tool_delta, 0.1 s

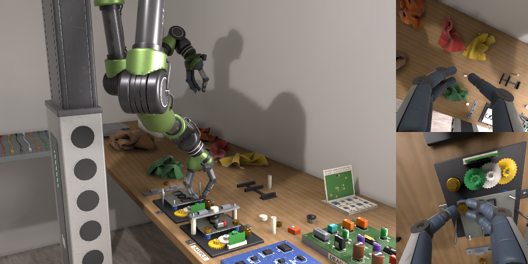R -2 489 1224, -1 100 -1, -93 -2 -36, 13, tips 0 -16 144, 12 15 145, -12 13 145. L 5 189 1677, 22 96 17, 70 -3 -71, 20, tips 0 20 146, 12 -18 147, -12 -18 147. Base. Camera 1330, 0 22 98, 100 2 0

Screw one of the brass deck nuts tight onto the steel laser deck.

R500500499502500454498t500501500i500499500m500500500 L500500500500500500499t500500500i500500500m500500500 B500500500
